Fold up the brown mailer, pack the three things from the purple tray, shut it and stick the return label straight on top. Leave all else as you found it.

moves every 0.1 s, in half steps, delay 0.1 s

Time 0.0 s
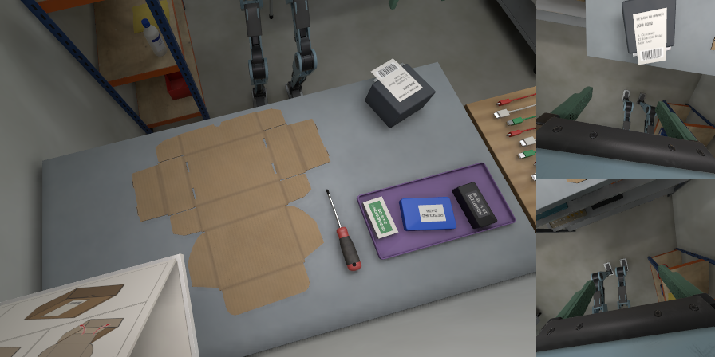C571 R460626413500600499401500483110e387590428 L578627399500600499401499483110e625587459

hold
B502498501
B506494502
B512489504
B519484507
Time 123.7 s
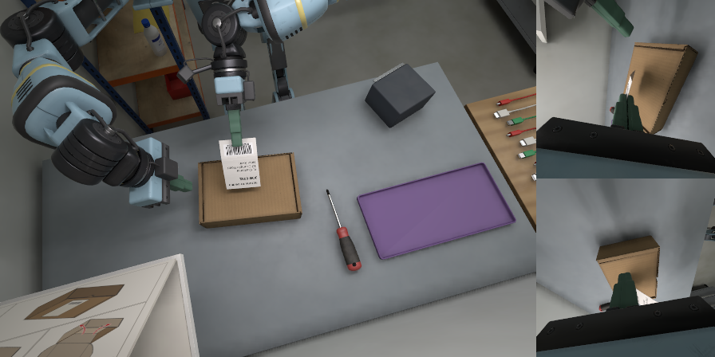C571 R448641292532595504489499599000e388603353 L475634311506558419496582558000e545582378

R468506480496502509500 L491500468
R485502491499500506500 L496500486497498499500
hold
hold
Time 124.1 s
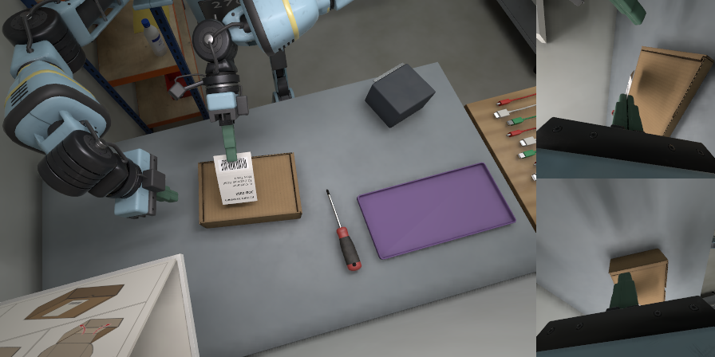C571 R442642288526597503491500600000e390602352 L473634305508557418494582557000e540585376

R500502500
hold
hold
R515504498 L499514491
R534508497499500503500 L499528484
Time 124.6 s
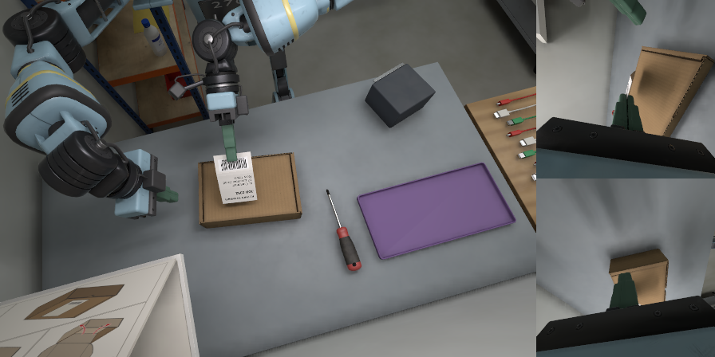C571 R442643288526597502491500600000e390602352 L473634305508557418494582557000e540585376

R559514496500500507500 L499536487
R578520493499502510500 L498534494
R593522493499500510500 L499536506
R593522493499500510500 L498536515
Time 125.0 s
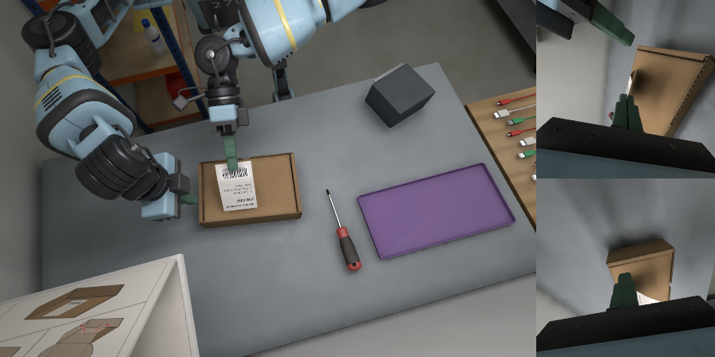C571 R454646287521598502491500600000e401603350 L473641302508557418494582557000e538590374

R587526495498500508500 L497538521e498510497
R573530496498500508500 L497540521e496508498
R544532498 L499538517
R515532502 L500530512
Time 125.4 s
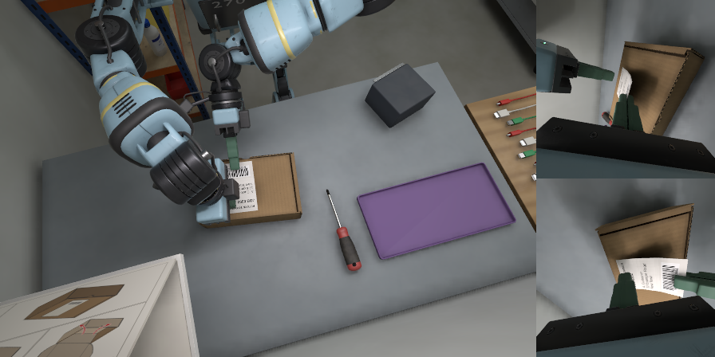C571 R473651286515599502491499600000e423605349 L473649306508557418494582556000e538592373

R499526503 L499518506503500501500
R498520501
R500516500
R500514500 L500498500500502500518
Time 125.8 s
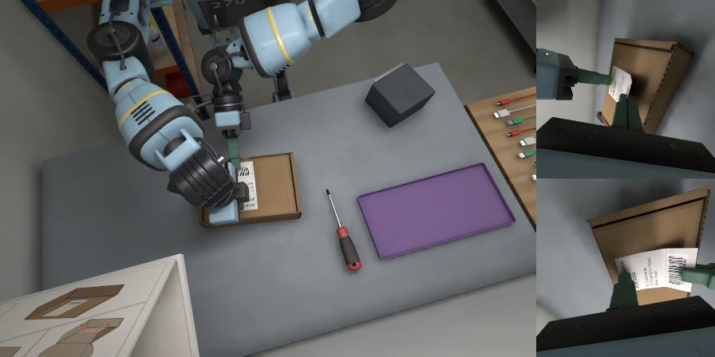C571 R475657286514599502491499600000e424608349 L473653307508558419494582557000e538594373

R500510500
L498500501500500500500
hold
L500500500
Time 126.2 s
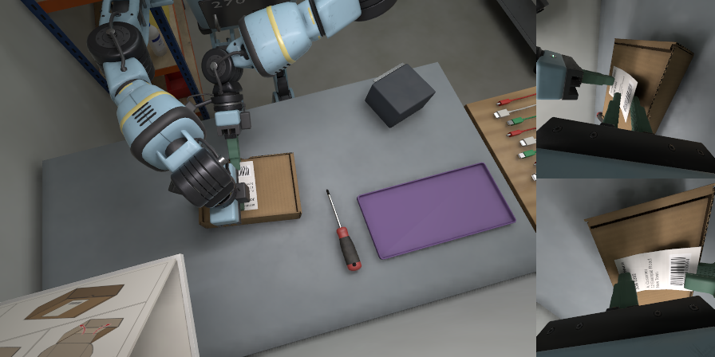C571 R475658286514599501491500600000e423609348 L473653308508558419495582557018e538594373

L501496509
L500492522503500501500
L500492538507500500500
L502500551510500501500
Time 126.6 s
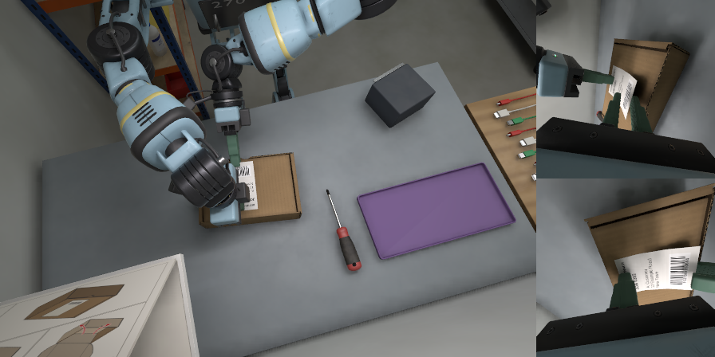C571 R475658286514599501491500600000e423609348 L472652310508558419494581558018e538593373

L510526553510500501500e513496501
L516552544508500502500e512510497
L511564521506500501500
L503562501
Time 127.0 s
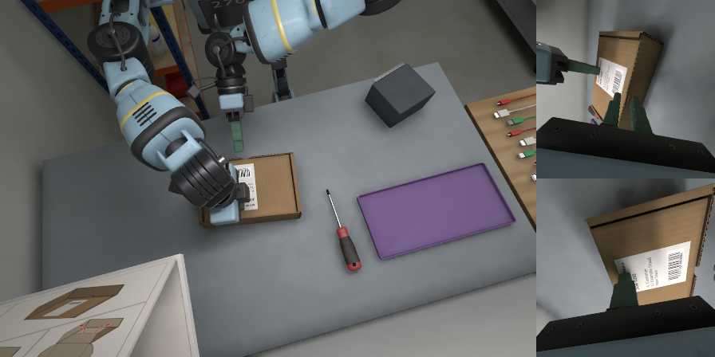C571 R475658286514599501491500600000e423609348 L474657321507563423494577563018e541593373

L501544487
L502524485
L502512489
hold
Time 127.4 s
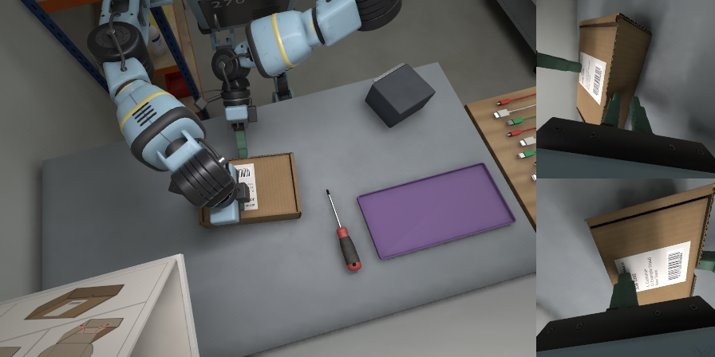C571 R475658286514599501491500600000e423609348 L475667320507564424494577564018e541599371

hold
hold
R498508515503500501500
R498508530507500500500
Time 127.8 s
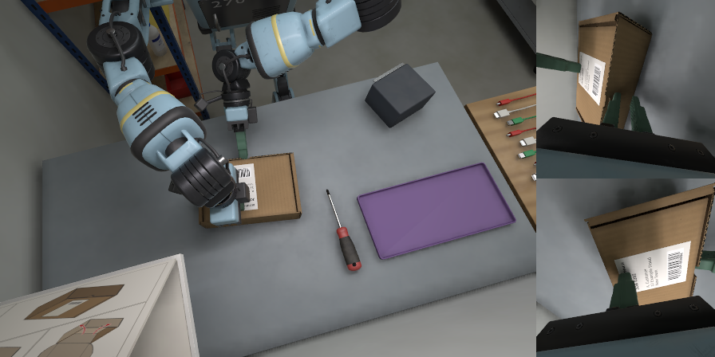C571 R475658286514599501491500600000e423609348 L475667320507564423494577564018e541599371

R496510545510498501500
R495510555513498501500
R495510560515498502500e462494500 Le500500500
R497510562515498502500
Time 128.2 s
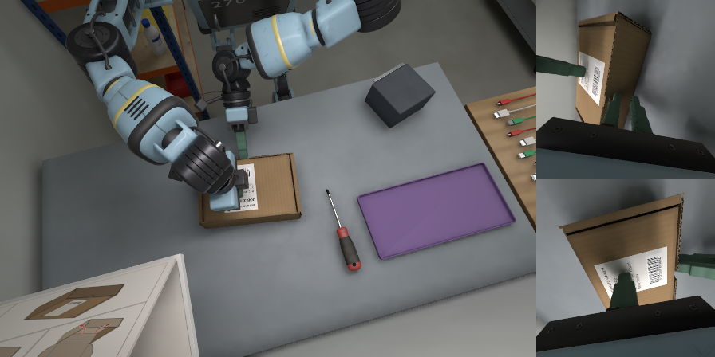C571 R474658295514599506491495599000e415608348 L475667320507564424494577564018e541599371

R495510563515498502500
R495510560514498500500
R496510553514498500500
R496510543513498501500
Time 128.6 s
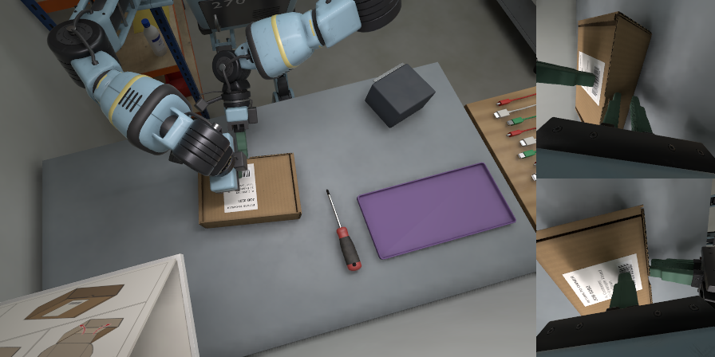C571 R473659307513598514489487599000e407606348 L475667320507564424494577564018e541599371

R500510526
hold
hold
hold
R500490504
